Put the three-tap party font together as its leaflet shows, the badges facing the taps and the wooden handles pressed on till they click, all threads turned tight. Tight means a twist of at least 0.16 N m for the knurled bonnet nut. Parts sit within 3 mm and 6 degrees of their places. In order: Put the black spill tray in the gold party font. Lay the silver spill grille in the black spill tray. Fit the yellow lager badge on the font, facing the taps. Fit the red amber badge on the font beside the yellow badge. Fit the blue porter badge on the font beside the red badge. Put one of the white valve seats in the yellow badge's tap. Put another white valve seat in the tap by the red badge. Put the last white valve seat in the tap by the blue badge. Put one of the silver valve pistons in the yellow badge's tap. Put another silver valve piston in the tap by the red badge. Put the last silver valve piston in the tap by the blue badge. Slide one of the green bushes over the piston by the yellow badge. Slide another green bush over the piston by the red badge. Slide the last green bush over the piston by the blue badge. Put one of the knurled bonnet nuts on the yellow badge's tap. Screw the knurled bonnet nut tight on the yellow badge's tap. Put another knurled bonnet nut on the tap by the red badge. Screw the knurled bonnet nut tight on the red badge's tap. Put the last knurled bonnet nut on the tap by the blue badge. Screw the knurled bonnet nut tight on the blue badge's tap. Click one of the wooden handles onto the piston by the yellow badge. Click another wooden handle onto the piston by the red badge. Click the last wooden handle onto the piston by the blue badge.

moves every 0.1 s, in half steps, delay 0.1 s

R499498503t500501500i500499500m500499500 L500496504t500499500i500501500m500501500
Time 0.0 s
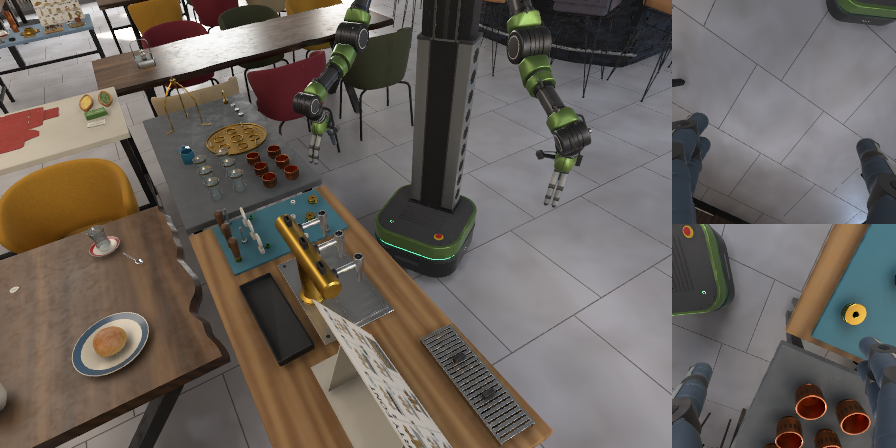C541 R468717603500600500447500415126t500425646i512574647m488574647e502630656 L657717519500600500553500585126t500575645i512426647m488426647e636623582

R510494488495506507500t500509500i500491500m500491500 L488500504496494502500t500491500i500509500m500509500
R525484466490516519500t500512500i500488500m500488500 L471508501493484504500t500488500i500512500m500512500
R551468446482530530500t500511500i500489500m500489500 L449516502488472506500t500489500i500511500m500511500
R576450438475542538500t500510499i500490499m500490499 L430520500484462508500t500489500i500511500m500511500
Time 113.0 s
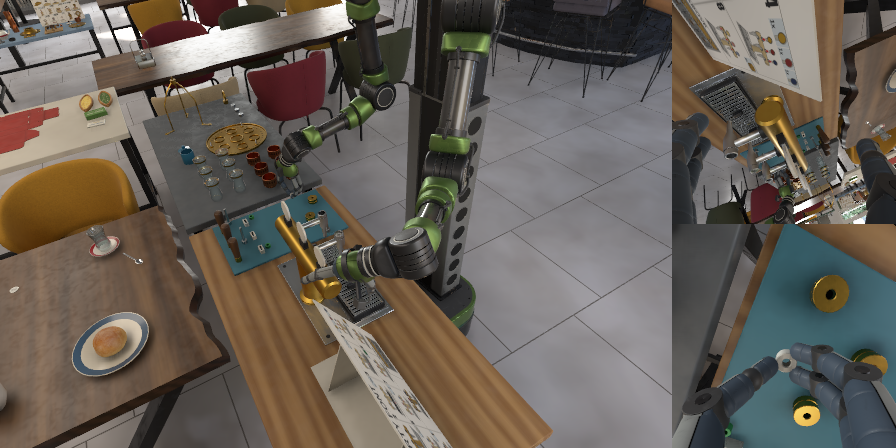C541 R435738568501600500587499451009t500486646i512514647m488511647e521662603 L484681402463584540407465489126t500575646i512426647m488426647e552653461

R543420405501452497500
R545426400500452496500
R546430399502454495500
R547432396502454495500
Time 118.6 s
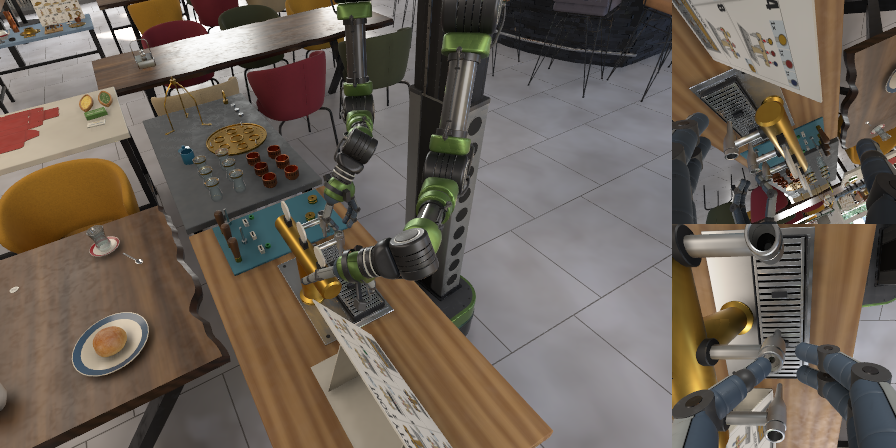C541 R485701473498600495584505554021t500480646i512518647m488518647e503662572 L484681401463584540407465489126t500575646i512426647m488426647e552653461

R504516500
R501512502
R502510504
hold
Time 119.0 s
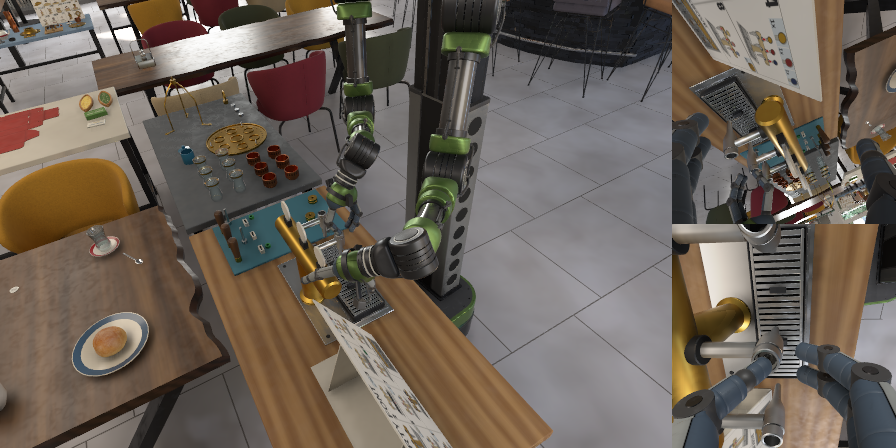C541 R486704472498600494584505554020t500481645i512518647m488518647e504662571 L484681402463584540407465489126t500575646i512426647m488426647e552653461

hold
R501502502
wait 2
R500480504
R496460513502502499500t500498501
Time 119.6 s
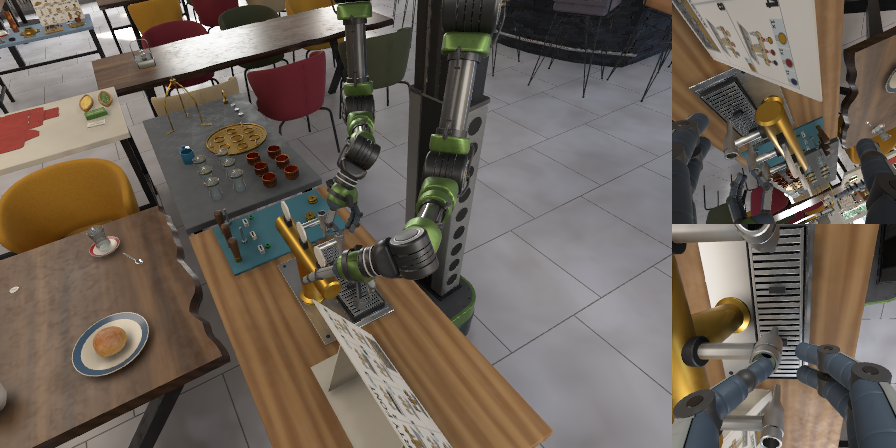C541 R486704473498600494584505554019t500482645i512518647m488518647e504662571 L484681402463584540407465489126t500575646i512426647m488426647e552653461

R485448549503506496500
R474454588505510493500
R465472618507512492500t500501500
R460490631506512490500
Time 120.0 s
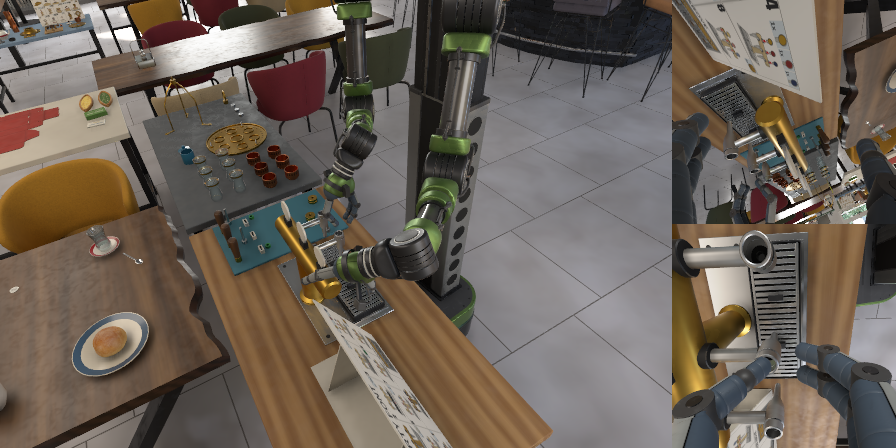C541 R484698479500600495586503551021t500480646i512518647m488518647e503662575 L484681401463584540407465489126t500575646i512426647m488426647e552653461

R460510634507512492500
R460526631507514492500
R462542626507514492500
R464556621507514492500
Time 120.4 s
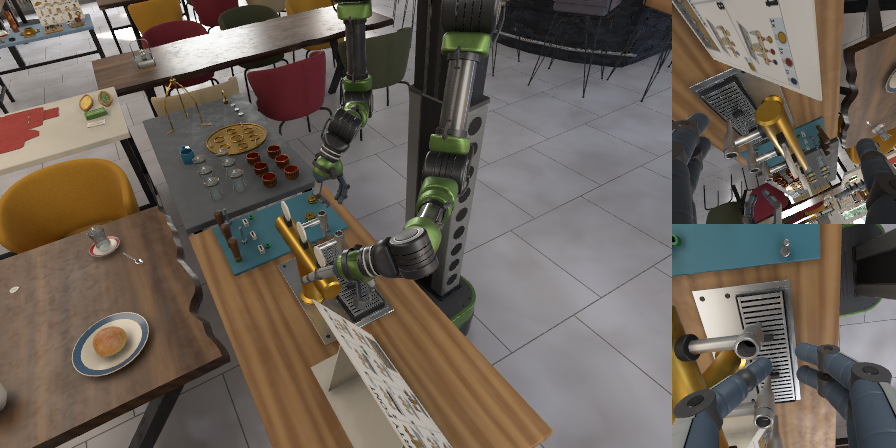C541 R478697498504600498589497546020t500481646i512518647m488518647e504664592 L484681402463584540407465489126t500575646i512426647m488426647e552653461

R468574612507514492500
R471590599507514492500
R476606580507514492500
R482616561507512492500
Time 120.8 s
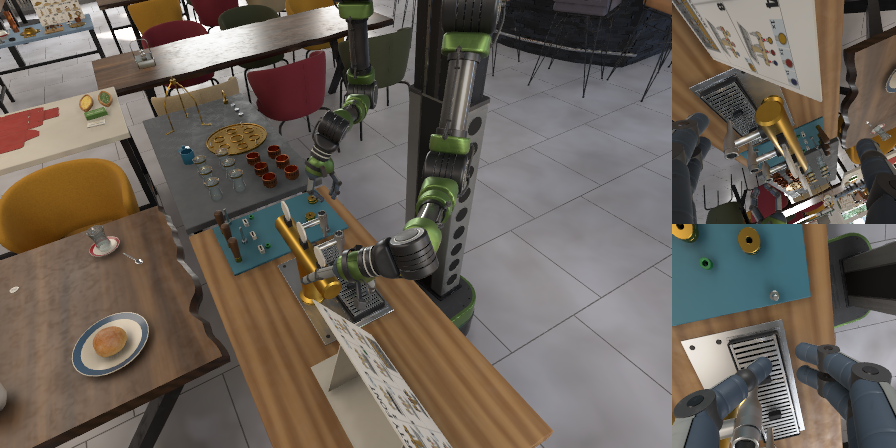C541 R472709519510599502592490537020t500481646i512518647m488518647e508663607 L484681402463584540407465489126t500575646i512426647m488426647e552653461

R489606540503510494500
R494586523503506496500
R499552512
hold
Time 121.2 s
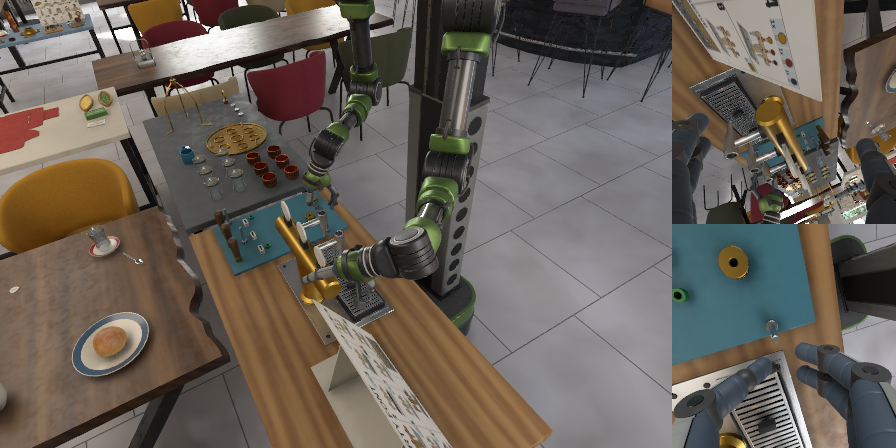C541 R469726527515599504594485531020t500481646i512518647m488518647e511662610 L484681402463584540407465489126t500575646i512426647m488426647e552653461

R501508502
hold
hold
hold
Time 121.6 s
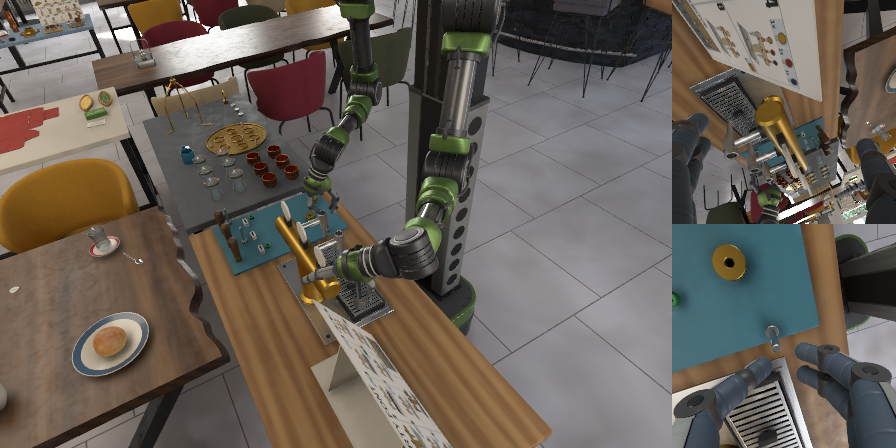C541 R469731528515599505594484531020t500481646i512518647m488518647e511662610 L484681402463584540407465489126t500575646i512426647m488426647e552653461

R496510502
R494524501501502502500
R495544503
R498558501
R501556502
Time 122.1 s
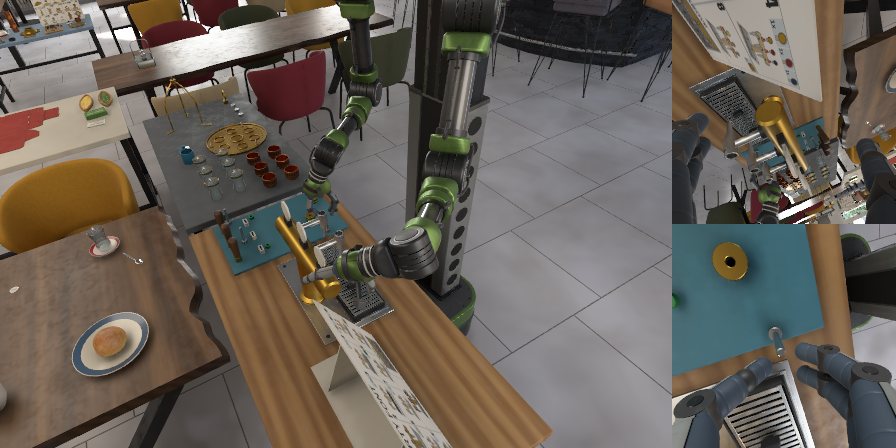C541 R469734527514599505594485530020t500481646i512518647m488518647e511663609 L484681402463584540407465489126t500575646i512426647m488426647e552653461

R501542502
R501524502
hold
R501502502
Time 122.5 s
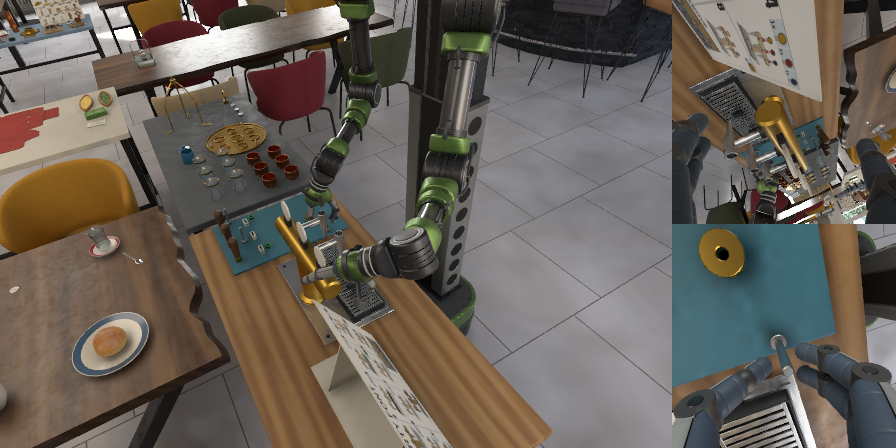C541 R469742528514599505594485530020t500481646i512518647m488518647e510663607 L484681402463584540407465489126t500575646i512426647m488426647e552653461

hold
hold
Rt500506500i500495500m500494500
hold
Rt500506500i500495500m500494500
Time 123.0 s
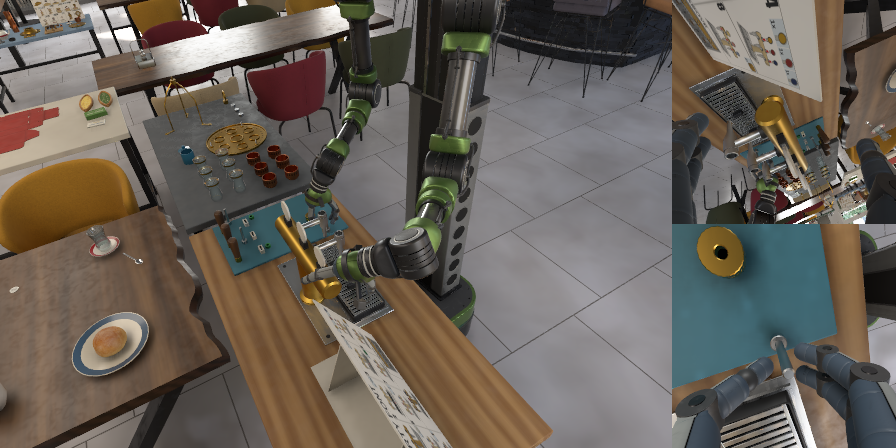C541 R469743527514599505594485530015t500483646i512516647m488516647e510663607 L484681402463584540407465489126t500575646i512426647m488426647e552653461

Rt500506500i500495500m500494500
Rt500506500i500495500m500494500
Rt500506500i500495500m500494500
Rt500501500i500497500m500494500
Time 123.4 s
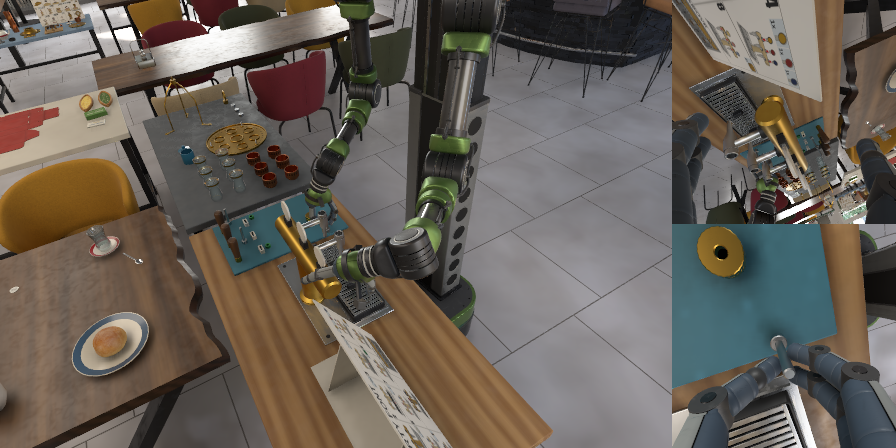C541 R469743527514599505594485530002t500490646i512511647m488509647e510663607 L484681402463584540407465489126t500575646i512426647m488426647e552653461

Rt500504498i500497498m500498498
Rt500505497i500495498m500498498
Ri500496498
R499494503t500506498i500494498m500498499
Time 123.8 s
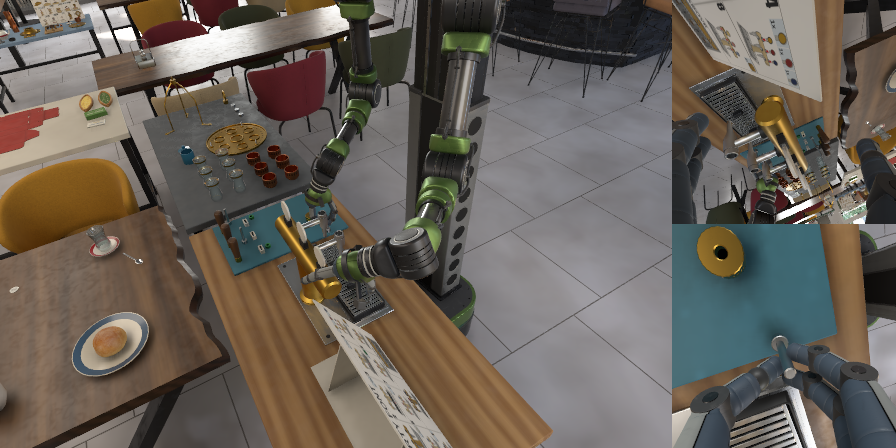C541 R469743528514599505594485530000t500492645i512511647m488505645e510663607 L484681402463584540407465489126t500575646i512426647m488426647e552653461

R501486502i500493498
R501478502
R501472502
R501474502
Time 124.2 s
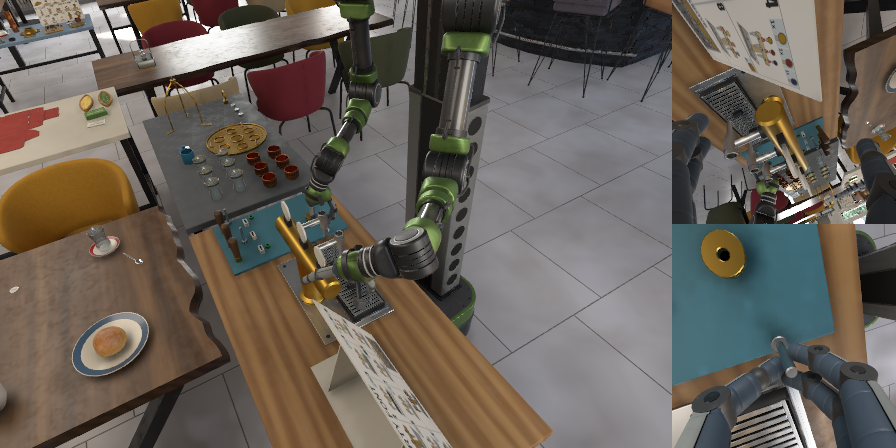C541 R469740527514599505594485530000t500493646i512511647m488504645e510663608 L484681402463584540407465489126t500575646i512426647m488426647e552653461

R501482502
hold
hold
hold
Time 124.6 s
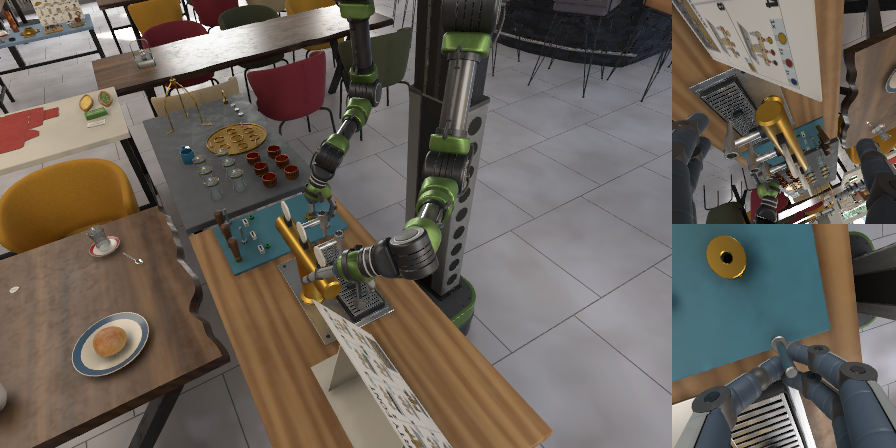C541 R469738527514599505594485530000t500493646i512511647m488504645e510663608 L484681402463584540407465489126t500575646i512426647m488426647e552653461

R517468502500494500500
R533436498500490500500
R548406479500484500500
R552394457502482499500
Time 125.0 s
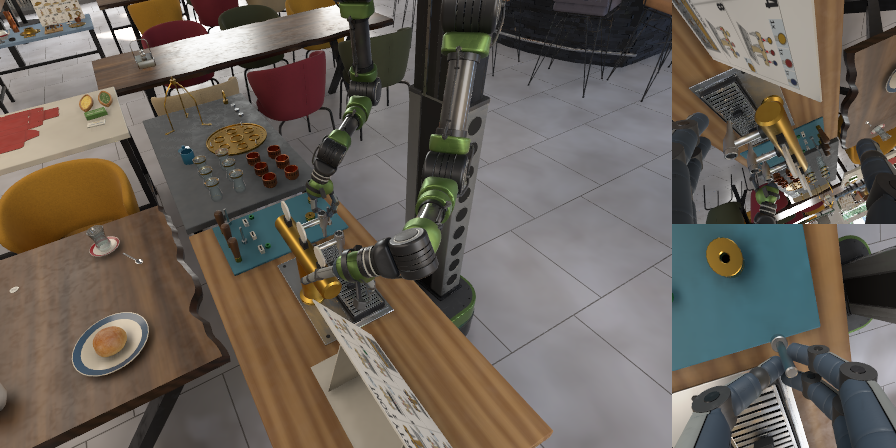C541 R472731527514599505593485533000t500493646i512511647m488504645e511662610 L484681401463584540407465489126t500575646i512426647m488426647e552653461

R552394432502480499500
R549400413502480499500
R545408400502480499500
R541414393502480499500
